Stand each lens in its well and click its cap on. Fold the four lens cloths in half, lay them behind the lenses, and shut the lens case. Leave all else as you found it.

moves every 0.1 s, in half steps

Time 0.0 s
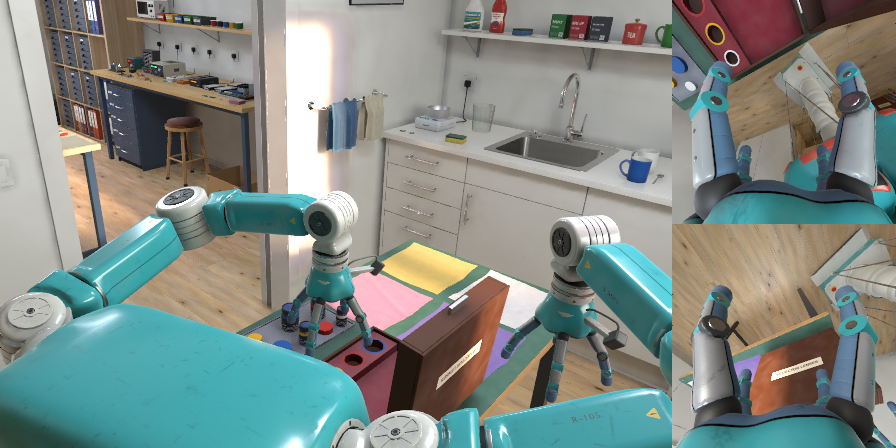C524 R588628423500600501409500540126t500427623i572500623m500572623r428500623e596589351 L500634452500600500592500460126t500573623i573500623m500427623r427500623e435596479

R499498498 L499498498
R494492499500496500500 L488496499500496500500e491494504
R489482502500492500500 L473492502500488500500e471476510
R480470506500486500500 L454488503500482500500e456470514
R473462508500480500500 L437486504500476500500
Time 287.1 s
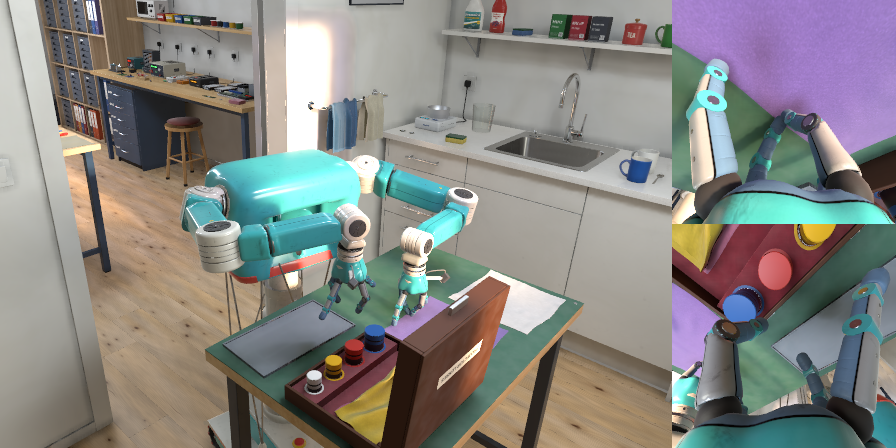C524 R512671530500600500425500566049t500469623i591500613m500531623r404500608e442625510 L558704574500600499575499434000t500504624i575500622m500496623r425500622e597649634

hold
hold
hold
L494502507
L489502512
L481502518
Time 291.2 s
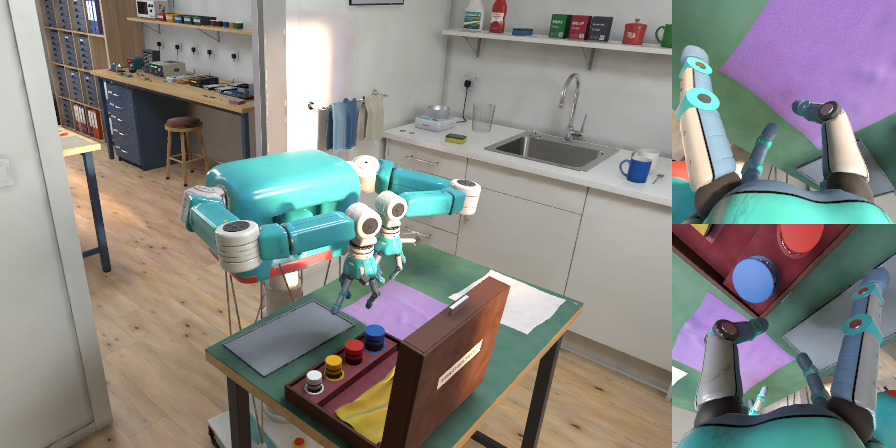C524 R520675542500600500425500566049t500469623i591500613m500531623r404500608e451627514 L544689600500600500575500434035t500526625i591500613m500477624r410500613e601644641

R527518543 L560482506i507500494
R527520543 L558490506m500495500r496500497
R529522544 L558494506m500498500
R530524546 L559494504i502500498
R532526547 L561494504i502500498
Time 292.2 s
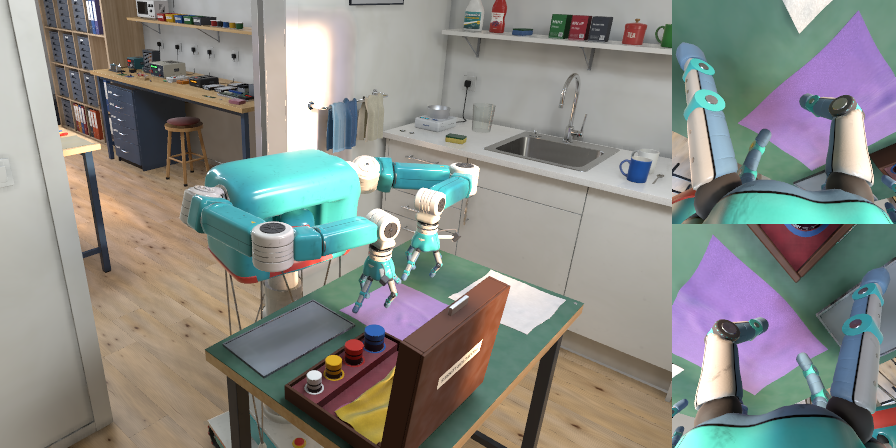C524 R533686560500600500425500566049t500469623i591500613m500531623r404500608e468632526 L569686602500600500575501434049t500531623i592500613m500469623r404500609e605637664

hold
L500496502
L500496502
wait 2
R500506500t500502500i505500495m500499500 L498508500m500501500
R500518500t500505498i504500496m500493498r501500501 L498518500t500496499i503500497m500506498r501500501
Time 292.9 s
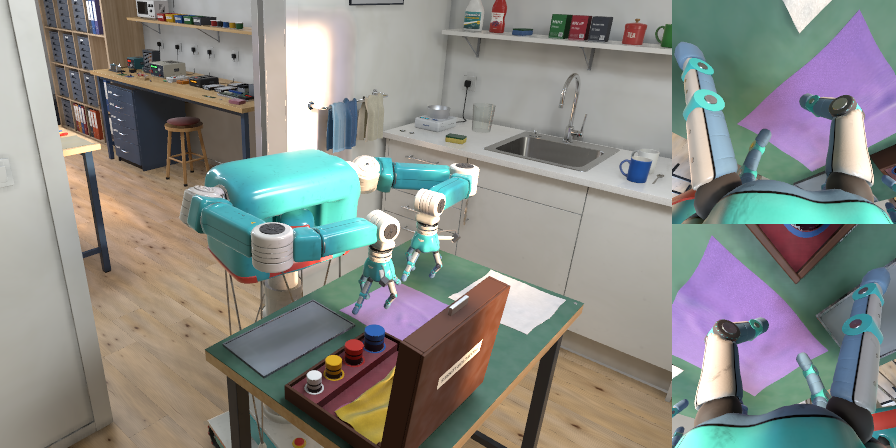C524 R533687560500600500425500566048t500469623i591500613m500531623r404500608e468633526 L568687602500600500575500434049t500531623i592500612m500469623r404500609e605638664

R500528500t500504500i505500495m500497500r501500500 L500528500t500497500i504500496m500503500r499500500
R500534500t500503499m500497499 L500534498t500498500m500503500
R500538502t500505499i503500498m500493499r502500501 L499538498t500496499i502500498m500507499r502500502
R500538500t500501500i504500496m500499500r498500498 L498540500t500500501i504500496m500501500r501500500
R500540500t500503499i503500498m500495499r498500498 L500538498t500496499i503500497m500505498r501500500
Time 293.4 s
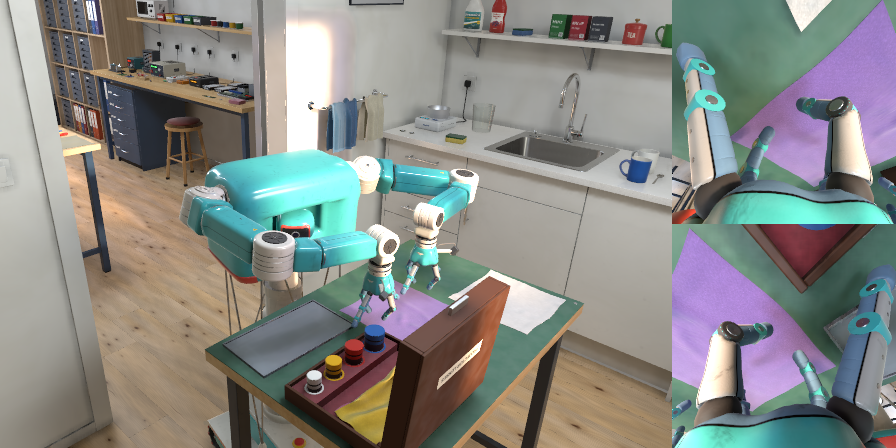C524 R533697560500600500425500566035t500475622i593500611m500524622r408500612e468638526 L569697601500600501575501434038t500527622i591500613m500475622r405500610e605643663

R500536500t500498501i503500497m500503501r494500495 L500536498t500500501i505500496m500500501r498500498
R500528500t500498501 L498528500i503500497m500497501
R500520500r497500497 L498520500i503500497r497500497
Rm500502501r498500498 Li503500497r497500497
R500500502 Lr498500498
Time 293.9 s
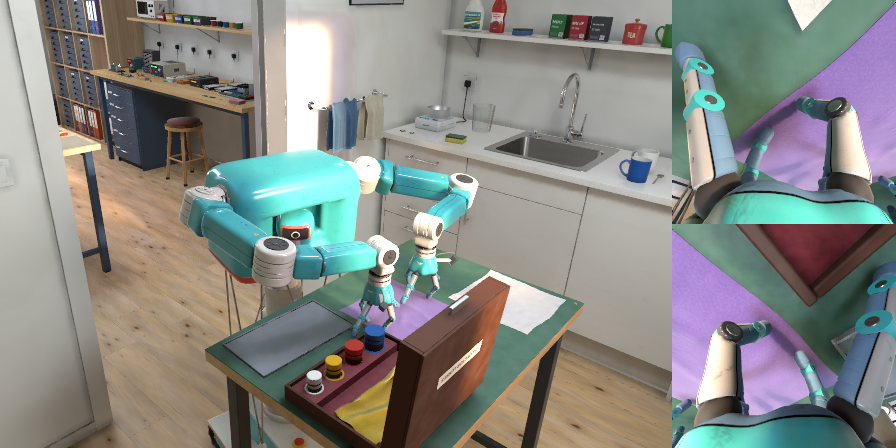C524 R533704559500600500425500566040t500473623i596500608m500527623r406500610e468642527 L569704600500600501575501434040t500527623i592500612m500473623r407500612e604647663

Rr498500498 L500498502i506500495r498500498
Rr497500497 Li503500497
Li503500497r498500498
R498498501 L500500502i503500498r496500496
R498502501 L500502502t500501500i502500498
R500504500 L500502502i503500497
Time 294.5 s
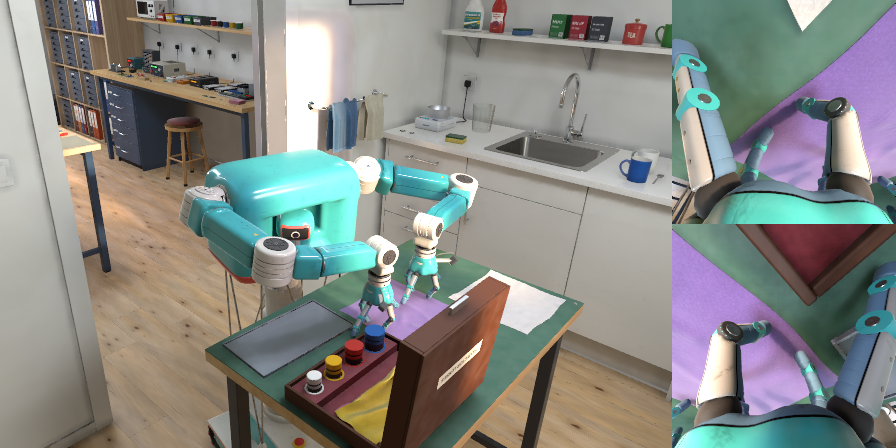C524 R533704560500600500425500566040t500473623i596500608m500527623r406500610e468642527 L569705600500600500575500434040t500526623i594500610m500473623r408500612e604648663

R500504500 L500504502
Li501500499
Rt500499500 Lm500500501
hold
hold
hold
Rt500499501m500501501 L500502502t500501501
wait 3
Rt500503500m500496500r498500498 Lt500497500m500504500
R497504503t500505500m500495500 L497504503t500495500m500505500
R494504507 L494502507
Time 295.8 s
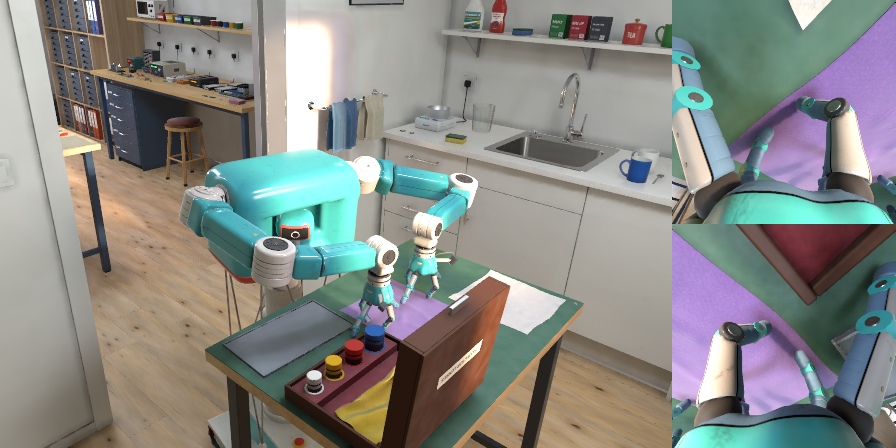C524 R533704560500600500425500566039t500474624i596500608m500526623r406500611e468642527 L569705600500600500575500434040t500527624i596500608m500474623r408500612e604648663

R492504508t500501500m500495500 L492504508t500499500m500506500
R489504510t500501499m500494500 L489504510m500506499
R489504510m500495500 L489504510t500499499m500506499
R490504508t500505498m500498499 L492504508t500492498i499500501m500504498
R492502506t500509497i498500502m500495497r499500499 L492502508t500487496i496500503m500508496r499500499
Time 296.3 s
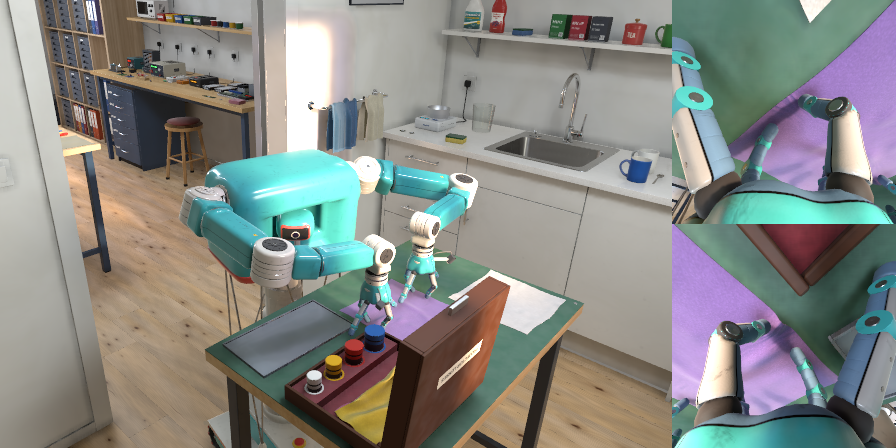C524 R532704561501600500425501566033t500472623i596500608m500519622r406500611e468642526 L567705602501600500575499434033t500528624i596500609m500482622r408500612e604648664

R493502504t500513496i495500504m500491495r502500501 Lt500486496i495500504m500509496r502500502
R495502505r504500504 L495502505t500490497i495500504r504500503
R500498502500500500500t500506498i495500504m500494498r505500504 L500498502500500500500t500501502i503500498m500496503r495500495
Rt500503499i495500504m500497499r504500503 L500496500t500504502
R500496500t500502500i495500504m500498500r504500503 Lt500500501i502500498m500500501r495500496
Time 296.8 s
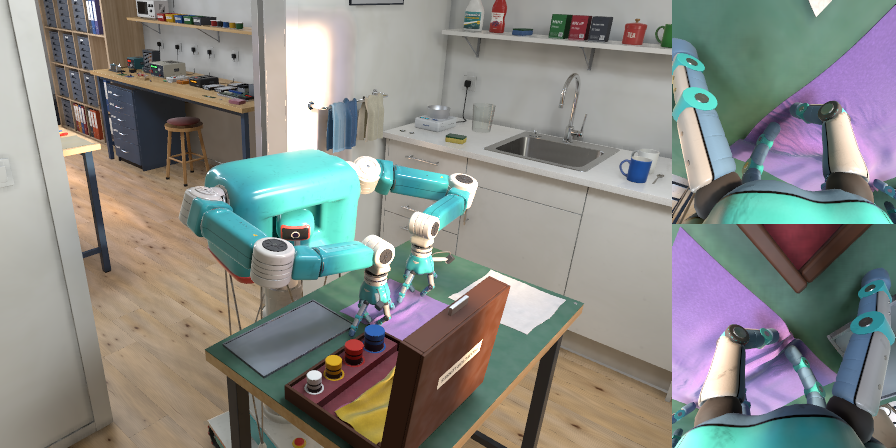C524 R531705561501600500425501566013t500484620i590500614m500510618r412500616e468643526 L567705602500600500575500434021t500518622i596500609m500484622r406500610e604648664

Rt500502500i494500504m500498500 Lt500495498i497500503m500509496r503500503
Rt500502500i494500504m500498500 Li495500504r505500504
Rt500502500i494500504m500497500 Lt500495498i495500504
Rt500502500i494500503 Lt500503503i503500497m500491504r497500497
Rt500502500i494500503 Lm500490505r495500496
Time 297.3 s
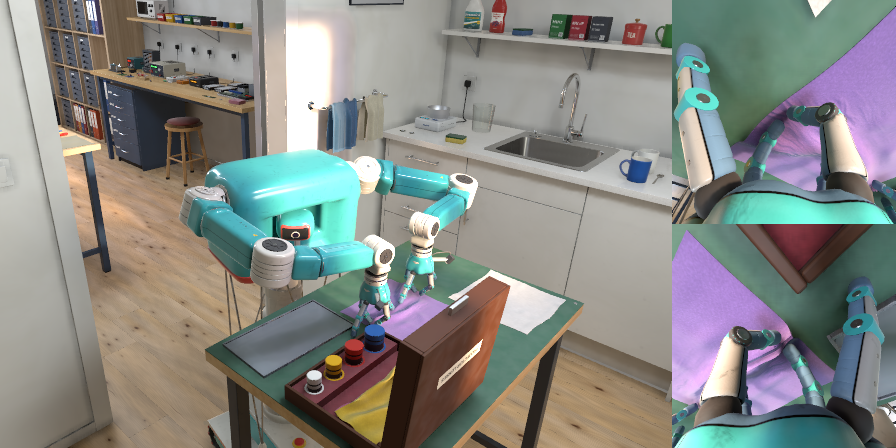C524 R531705561501600500425501566007t500487620i581500619m500508619r415500617e468643526 L567705602500600500575500434012t500515622i592500612m500489620r411500615e604648664

hold
Rt500500501i497500501m500501501 Lt500504502
Rt500498501i501500500m500503502r498500499 Lm500497501r497500497
Rt500497502i505500498m500504503r497500497 L500496502t500511501m500490501r497500497
Ri508500496m500504503r495500496 L500488502t500522500m500479500r497500497
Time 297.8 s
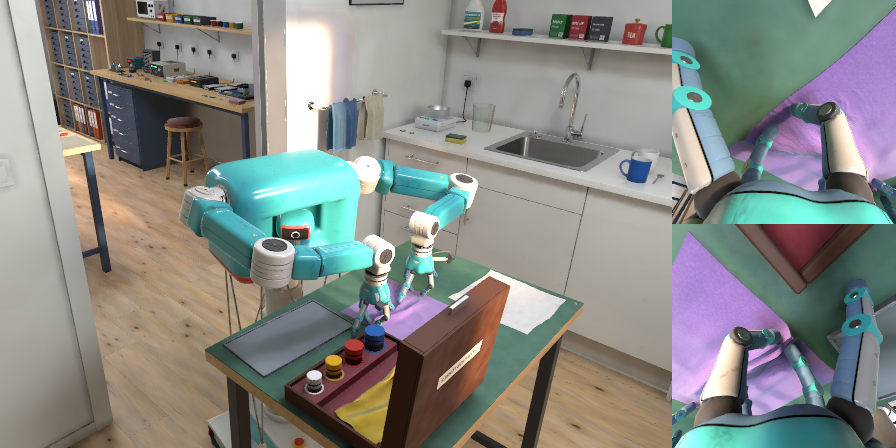C524 R531705561501600500425501566011t500486621i581500619m500510621r414500617e468643526 L567704602500600500575500434027t500521623i596500608m500480623r407500612e604648664

Ri508500495m500503502r494500496 L498484501t500523500m500480500r498500498
Ri507500495r493500495 L498484501t500511500m500489500
Rt500499501i507500495r494500495 L497490503t500501500m500497500
Rm500502501r496500496 L495494503t500495500m500501500r498500498
Ri504500497 Lr498500498
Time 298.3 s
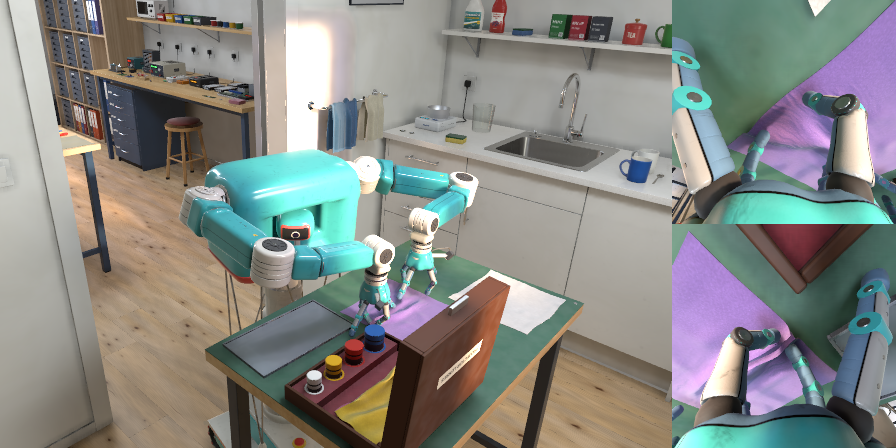C524 R531704561501600500425501566012t500486622i591500613m500511622r409500613e468643526 L566702603500600500575500434054t500534623i596500608m500466623r409500613e604646664

Ri503500498r496500497 L496498501m500501500r498500498
Ri503500498 L498500501
L498504501
Ri502500498r497500497 L500506500
L500506500
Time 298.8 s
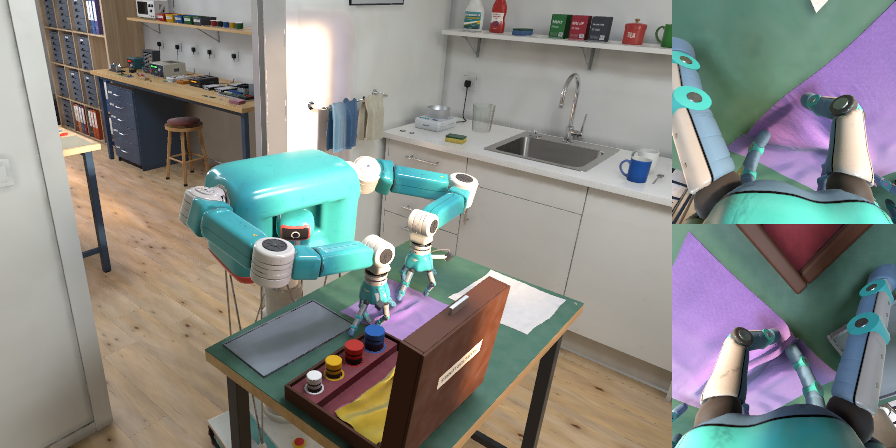C524 R531704561501600500425501566012t500486622i594500611m500511622r407500611e468643526 L566703603500600500575500434052t500533623i596500608m500467623r410500614e604647663

hold
L498500501
hold
L500498502
hold
L500498502
L500502502
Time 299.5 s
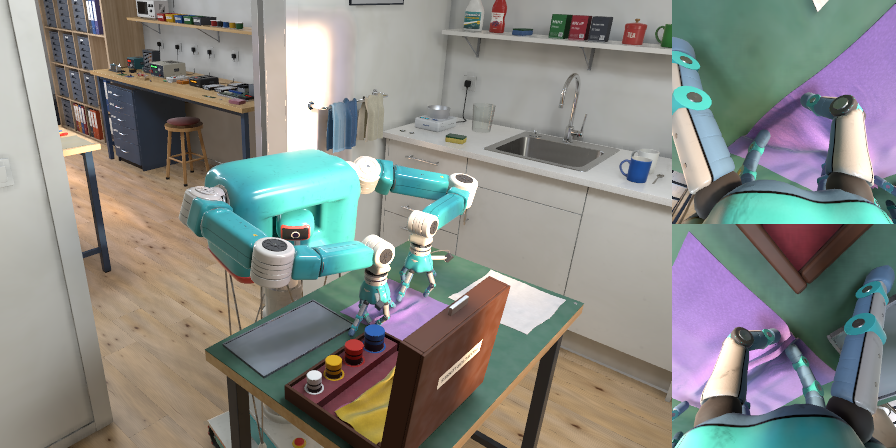C524 R531704561501600500425501566012t500486622i593500612m500511622r409500613e468643526 L566704603500600500575500434052t500533623i596500608m500467623r410500614e604648664

L500504502
L498504500
L498506500
hold
hold
hold
Lm500501501
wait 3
L498504501t500493500m500507500r494500495
L495504503t500489500m500512500
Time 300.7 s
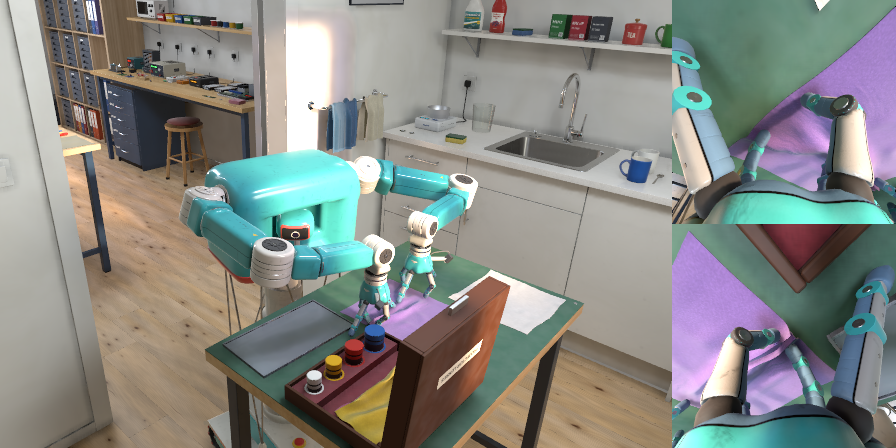C524 R531704561501600500425501566013t500485622i593500612m500512622r409500613e468643526 L566705603500600500575500434052t500533623i596500608m500467623r409500613e604648664

L495504505t500490500
L492504506t500496499m500505499
L492506506t500493497i498500502m500512496r501500500
L492504506t500490496i495500504m500515495r504500504
L492504506m500513496r507500505
